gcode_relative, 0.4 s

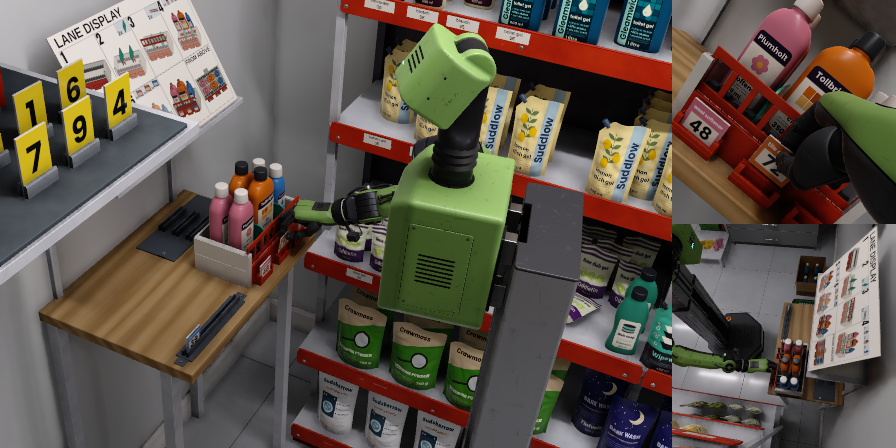R 427 -482 923, 44 -5 -90, 90 2 44, 0, tips 19 57 117, 21 70 128, 5 67 125, -10 38 59. Base. Camera -16 1077 2125, 17 -80 -58, -96 -26 7

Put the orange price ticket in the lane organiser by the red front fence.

G91 G1 X0.0 Y0.4 Z-8.4 A-0.4 B-0.9 C-0.4 S0.0
